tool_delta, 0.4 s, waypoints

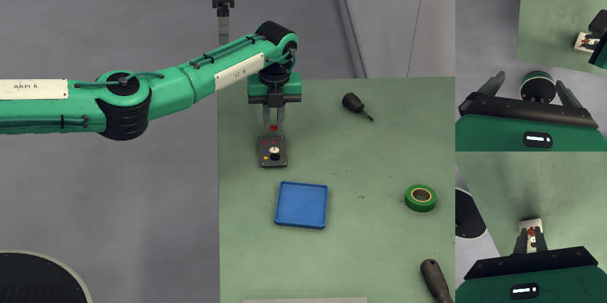R 87 1031 1298, 1 100 0, 100 -1 3, 16. L -20 884 1471, 0 100 0, 2 0 -100, 110. Camera 1935, -1 65 76, 100 1 0

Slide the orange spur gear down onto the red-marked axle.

R500501505500500500484 L500501500500500500500
